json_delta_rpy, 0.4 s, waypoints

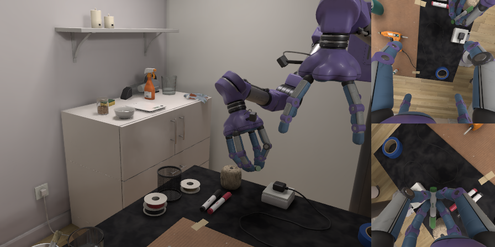R 682 -224 888, 9 47 -88, 19 -87 -45, 21, tips 0 -20 178, 21 0 177, 1 21 178, -20 -1 178. L 737 -19 1087, 0 0 -100, -46 -89 0, 195, tips 0 110 179, 110 0 179, 0 -110 179, -110 0 179. Camera 1513 238 1306, -70 -65 -29, -68 73 2

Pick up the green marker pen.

{"right": {"position": {"x": -44.0, "y": 4.3, "z": 21.0}, "rotation": {"roll": 10.6, "pitch": -17.1, "yaw": 18.8}, "grip": 0.03, "thumb": {"thumb_x": 0.0, "thumb_y": 15.8, "thumb_z": -9.0}, "index": {"index_x": -23.0, "index_y": -3.8, "index_z": -14.0}, "middle": {"middle_x": -5.0, "middle_y": -23.1, "middle_z": -14.0}, "ring": {"ring_x": 23.0, "ring_y": 5.8, "ring_z": -14.0}}, "left": {"position": {"x": -0.1, "y": -0.2, "z": 0.1}, "rotation": {"roll": 0.1, "pitch": 0.0, "yaw": 0.0}}}
